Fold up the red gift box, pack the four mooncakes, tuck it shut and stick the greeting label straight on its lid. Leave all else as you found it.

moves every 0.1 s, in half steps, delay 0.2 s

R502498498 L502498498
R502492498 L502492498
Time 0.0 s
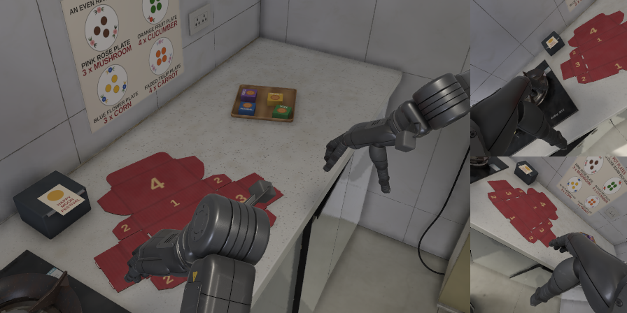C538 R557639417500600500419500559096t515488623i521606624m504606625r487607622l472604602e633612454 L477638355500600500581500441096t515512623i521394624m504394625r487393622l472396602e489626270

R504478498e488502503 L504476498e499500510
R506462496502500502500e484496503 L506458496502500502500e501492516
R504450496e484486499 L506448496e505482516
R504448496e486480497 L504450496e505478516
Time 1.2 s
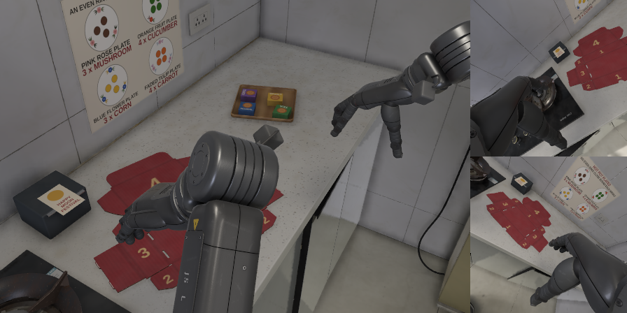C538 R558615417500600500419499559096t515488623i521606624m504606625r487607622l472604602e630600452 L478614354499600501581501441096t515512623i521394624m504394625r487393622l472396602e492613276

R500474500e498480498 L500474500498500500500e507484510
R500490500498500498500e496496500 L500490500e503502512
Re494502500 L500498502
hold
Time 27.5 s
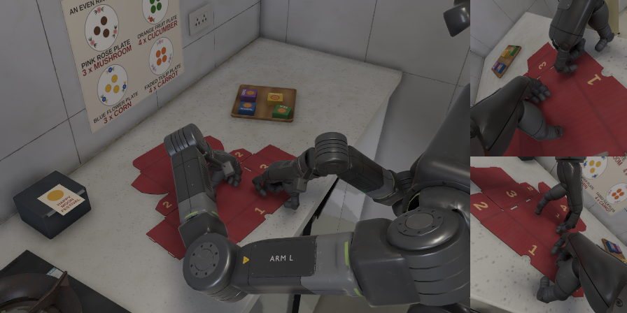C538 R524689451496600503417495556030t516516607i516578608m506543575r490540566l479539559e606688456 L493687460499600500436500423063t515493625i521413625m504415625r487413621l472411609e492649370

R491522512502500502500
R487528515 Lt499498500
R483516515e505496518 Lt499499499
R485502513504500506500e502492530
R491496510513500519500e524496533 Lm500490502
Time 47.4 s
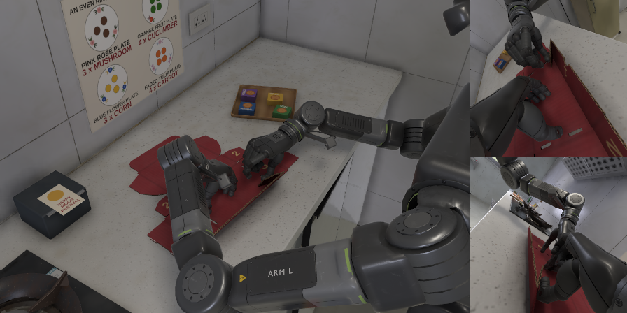C538 R511681461455581463438441448030t516516607i516579608m506543575r490540566l479539559e621671491 L490687451499600501438500421064t515493624i520413625m504414625r487413621l472411609e490650360

hold
R497466512502500496500
R498438526504500492500 Li501498500
R497444554511500487500 Li501499500
R497474578517500479500 Lm499496502
R496490594521500475500
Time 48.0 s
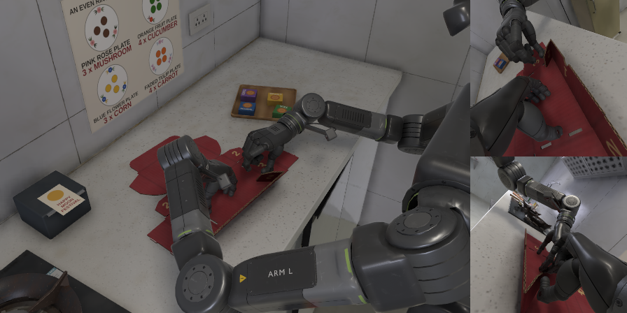C538 R511673465457583465436445447030t516516607i516579608m506543575r490540566l479539559e619666496 L490687451499600501438501421064t515493624i521413625m505414625r487413621l472411609e490650360

R496496596522500473500
R491512592520500473500
R481526585519500475500 Lm498496502
R468546570519500477500 Li501500500
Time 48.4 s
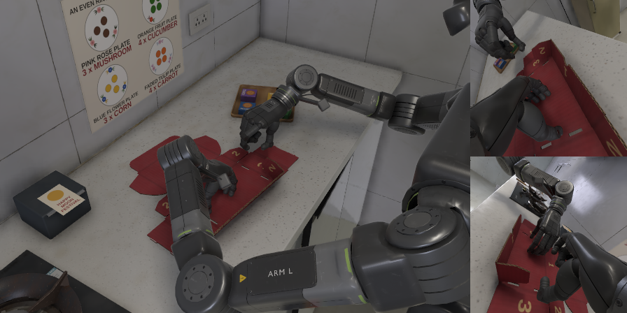C538 R512672482471593476429462441030t516516607i516579608m506543575r490540566l479539559e614657502 L490687451499600501438501421064t515493624i521413625m505414625r487413621l472411609e490650360

R460560560519500479500 Lt501499500m498495502
R457572552519500479500
R459568546517500481500
R472542526511500489500
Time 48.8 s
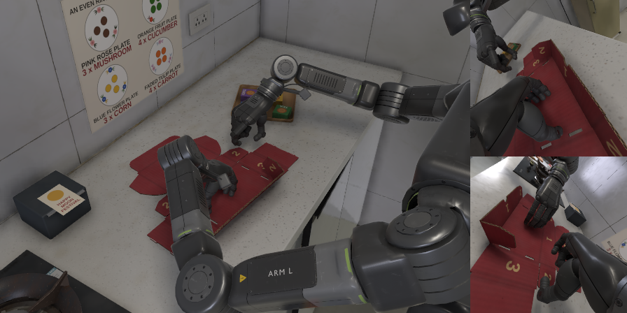C538 R506682499489599490424485437030t516516607i516579608m506543575r490540566l479539559e598650503 L490687451499600501438501421064t515493624i521413625m504414625r487413621l472411609e490650360

R489516509506500496500
Li500501500
R500500500 Lt500498501m498494502
hold
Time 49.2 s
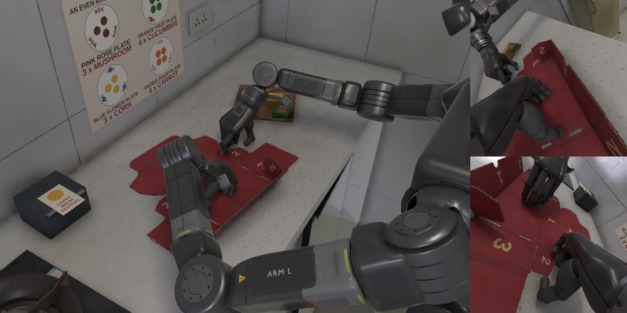C538 R502690504496600497423495436030t516516607i516579608m506543575r490540566l479539559e592648501 L490687451499600501438501421064t515493624i521413625m504414625r487413621l472411609e490650360

R496506498 Li500501500
R494518492498500502500 Li500502500
R493520486
R489512485498500502500
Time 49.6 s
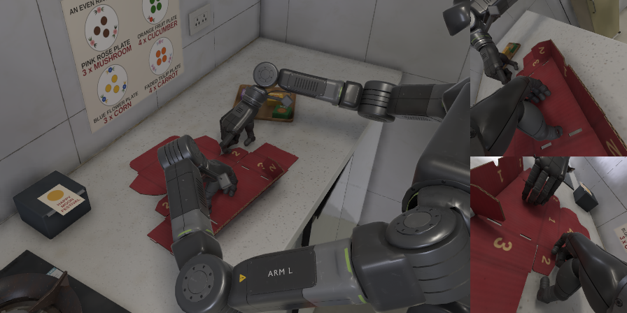C538 R502690504496600497423495436030t516516607i516579608m506543575r490540566l479539559e592649501 L490687451499600501438500421064t515493625i521413625m504414625r487413621l472411609e490650360

R489504487494498508500
R494498494483498517500
R496494496479500523500 Lt501498499m498493501
R496490496481500521500 Li499501500
